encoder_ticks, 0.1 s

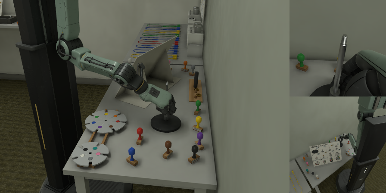R joints 8 -13 104 34 -57 -10, 486 83 80, 1 46 -89, 100 1 2, 14, tips 19 38 149, 31 72 150, 8 70 149, -13 52 67. Torso joints 798. Base. Camera 956 -895 728, -45 76 -47, 86 51 0
2143,1897,3226,2430,1401,1930,14,19,38,149,31,72,150,8,70,149,-13,52,67,798,0,0,2048

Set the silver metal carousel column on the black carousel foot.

2142,1898,3224,2429,1404,1930,16,19,37,149,31,73,150,8,71,149,-13,52,67,798,0,0,2048
